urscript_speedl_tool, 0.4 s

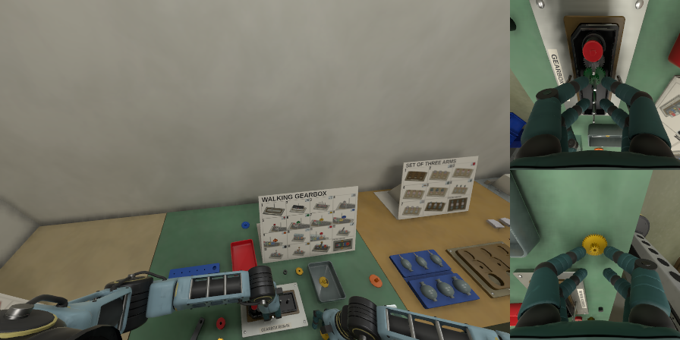R 217 753 69, -20 98 -3, 13 0 -99, 23, tips 18 -20 131, 19 20 131, -19 20 131, -19 -20 131. L 55 729 145, 19 98 2, -13 1 99, 16, tips 18 16 131, 19 -16 131, -19 -15 131, -19 15 131. Base. Camera 780, 0 66 76, 100 0 0

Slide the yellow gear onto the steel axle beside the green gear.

speedl(in_tool([0.000, 0.001, 0.005, 0.00, 0.01, 0.00]), a=5) # right
rq_move(225) # right
set_thumb([0.000, 0.013, 0.000]) # right
set_index([0.000, -0.013, 0.000]) # right
set_middle([0.000, -0.015, 0.000]) # right
set_ring([0.000, 0.015, 0.000]) # right
speedl(in_tool([-0.001, 0.036, -0.161, 0.00, -0.03, -0.03]), a=5) # left
rq_move(194) # left
set_thumb([0.000, 0.012, 0.000]) # left
set_index([0.000, -0.012, 0.000]) # left
set_middle([0.000, -0.012, 0.000]) # left
set_ring([0.000, 0.013, 0.000]) # left
set_base([0.000, 0.000, 0.000])
